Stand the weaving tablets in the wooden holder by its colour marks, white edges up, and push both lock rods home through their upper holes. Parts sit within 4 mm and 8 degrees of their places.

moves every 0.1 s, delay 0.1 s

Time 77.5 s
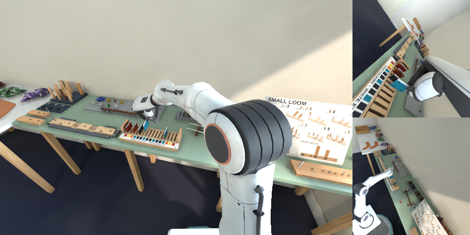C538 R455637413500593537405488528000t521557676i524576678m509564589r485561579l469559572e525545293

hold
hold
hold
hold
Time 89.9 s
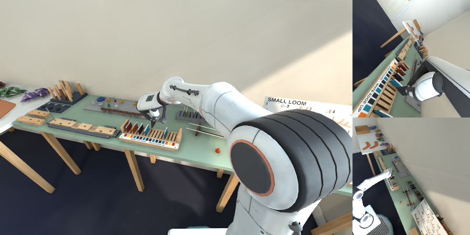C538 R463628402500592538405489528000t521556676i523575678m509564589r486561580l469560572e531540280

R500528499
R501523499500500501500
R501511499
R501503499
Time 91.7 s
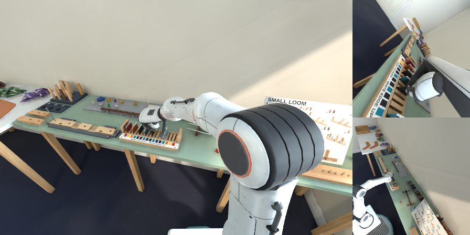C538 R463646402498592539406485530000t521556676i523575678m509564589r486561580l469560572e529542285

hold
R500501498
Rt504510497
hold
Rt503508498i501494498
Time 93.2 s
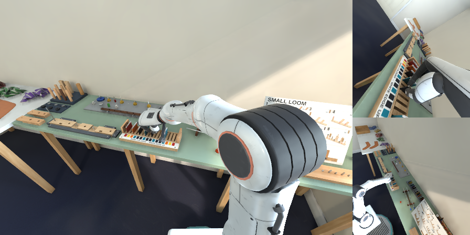C538 R462647400498592539406485530000t521552676i523580678m509562593r486558582l469557575e529542285

Rm500500506l500499504
Rm500501506r500500503l500500502
Rm500500503r500500503l500500502
R501497499m500500503r500500503l501500502
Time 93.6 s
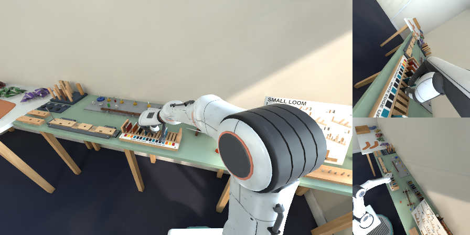C538 R462647400498592539406485530000t521552676i523582678m509563601r486557590l469556580e529542285

R501488499m499500503r500500503l501500502
R501477499m499500503l501500502
R501473499l500500502
R501475500500501501500r500500501l500500502
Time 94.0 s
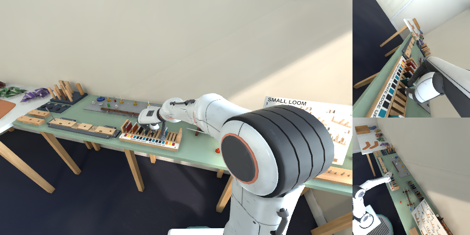C538 R462641400498592539406485530000t521552676i523582678m508562605r486557593l470556583e530541281

R505485502500504502500
R510494505500507503500
R513499506500510503500
R515500507500511504500
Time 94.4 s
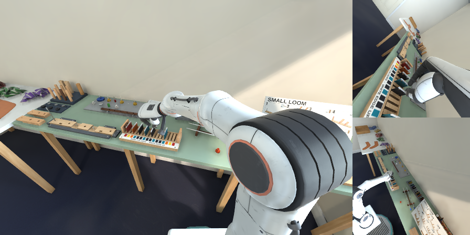C538 R465636402498592539409482537000t521552676i523582678m508562605r486557594l470556584e531540279

R518499507500512504500
R520499508500514504500
R521499508500515505500
R522500508500515505500
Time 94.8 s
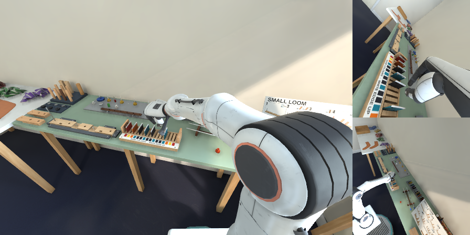C538 R473636406499592538419477554000t521552676i523582678m508562605r486557594l470556584e532540277

R524500508500516505500
R523499509501517505500
R524499508501517504500
R524499508500516504500
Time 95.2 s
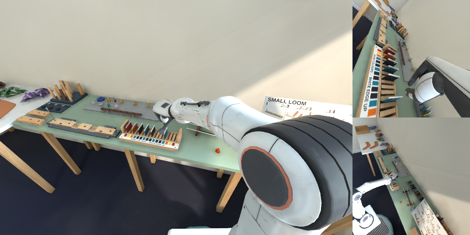C538 R482636410501592538437471572000t521552676i523582678m508562605r486557594l470556584e533539275

R524499508500517505500
R524500509500517505500
R524499509501517504500
R524499509501517504500
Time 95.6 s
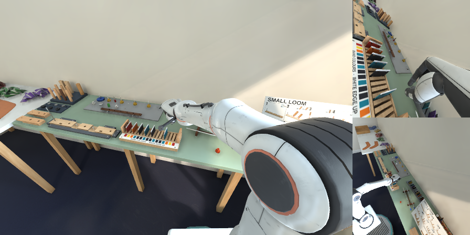C538 R493636414503593537460467585000t521552676i523582678m508562605r486557594l470556584e534539274

R524499509500517504500
R524500509500517504500
R524500509500517505500
R523499509500517505500
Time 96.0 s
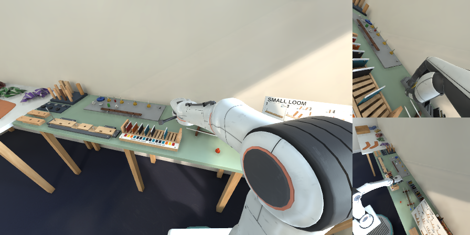C538 R504636418506593536485465593000t521552676i523582678m508562605r486557594l470556584e534540276

R523498510500517504500
R523498510500517504500
R523499510501517504500
R523499510501517504500
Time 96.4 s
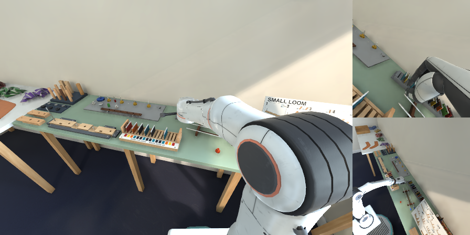C538 R514636422507594534512465593000t521552676i523582678m508562605r486557594l470556584e533540280

R523499510501517504500
R523499510500517504500
R523498510500517505500
R523498510501517505500
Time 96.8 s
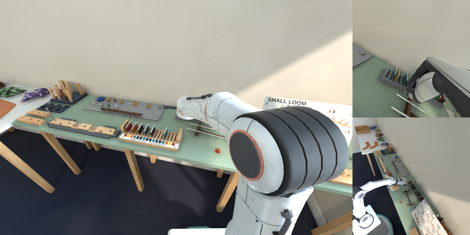C538 R524636427509594532538467586000t521552676i523582678m508562605r486557594l470556584e532542285

R523499510501517504500
R523499510501517504500
R523499510501517504500
R523498509501517504500
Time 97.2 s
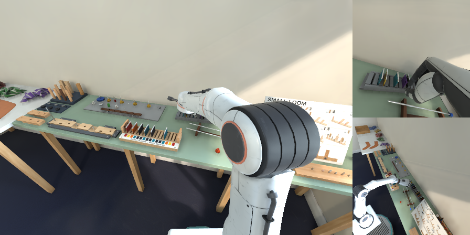C538 R534636431510595531562470573000t521552676i523582678m508562605r486557594l470556584e531544292

R523499509502517504500
R523499510502517504500
R523499510502517504500
R524499510502517504500
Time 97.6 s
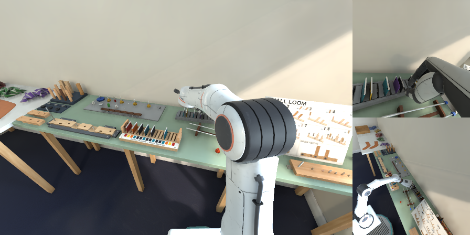C538 R544636436511595530580474554000t521552676i523582678m508562605r486557594l470556584e531548300

R523499509502516504500
R523499509502516504500
R523499509503517504500
R524499510503517504500
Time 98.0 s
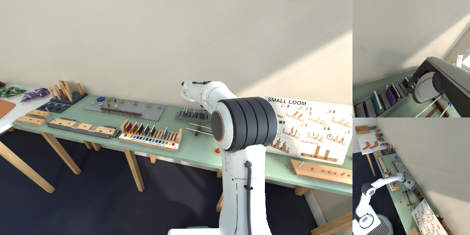C538 R555636440512595530593479531000t521552676i523582678m508562605r486557594l470556584e531552309

R523499509503516504500
R522499508503516504500
R522499507503516503500
R521499507504515503500
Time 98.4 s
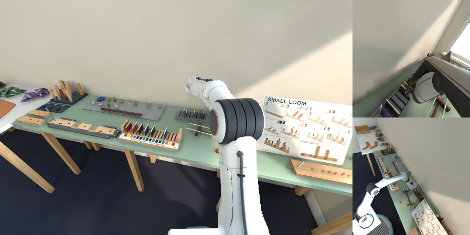C538 R564636444513594531599485506000t521552676i523582678m508562605r486557594l470556584e533559318

R521499507504514503500
R519499506503513503500
R517500504503513503500
R515501503504511502500
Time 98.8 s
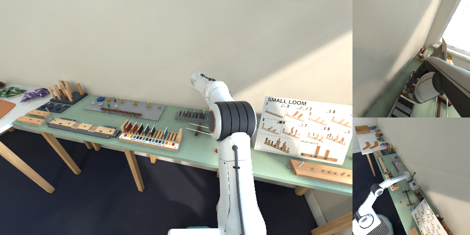C538 R573636447515593533598490484000t521552676i523582678m508562605r486557594l470556584e535566325

R513509502503509502500
R511517501502508502500
R507514501502505501500
hold
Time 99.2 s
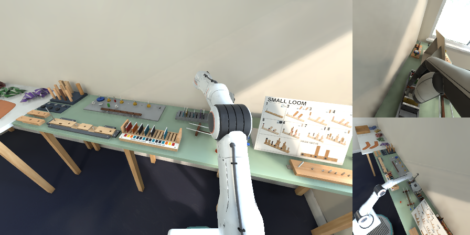C538 R579641449517592534595494470000t521552676i523582678m508562605r486557594l470556584e536570329

hold
hold
hold
R500502499
R499505499
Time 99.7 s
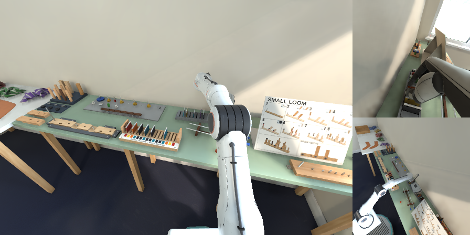C538 R579642449517592535595494470000t521552676i523582678m508562605r486557594l470556584e536570329

R499509499
R500510499
R501510499
R501508499
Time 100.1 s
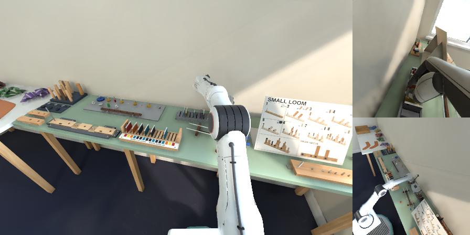C538 R579646449517592535595494470000t522552676i523582678m508562605r486557594l470556584e536571330

hold
R500502499t499497501
Rt499496501i499502501
Ri499503501
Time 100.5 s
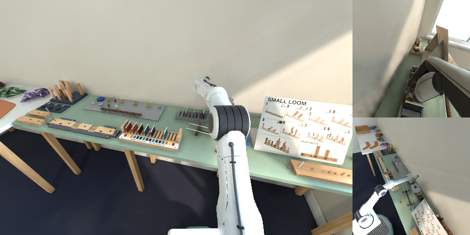C538 R579647449517592535595494470000t522554676i523580678m508562605r486557594l470556584e536571330

Rt499495501
Ri499504501
Rt499501501i500497501
Rt499502501
Rt499502501i500495500
Rt500504500i501495499
Rt500502499i501495498r500500499
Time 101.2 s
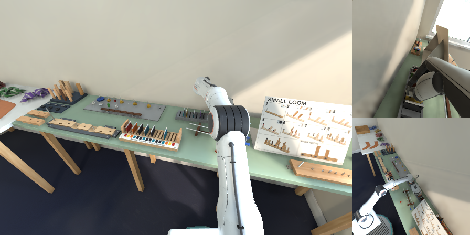C538 R579648449517592535595494470000t522556677i523577679m508562605r486557594l470556584e536571330

Rt500506497i501492497m501500496r500500497l501500497
Rt500507497r500500496
Rt500504499i500496499m500500495r500500496l501501496
R499495495m500500495r500500496l500501496
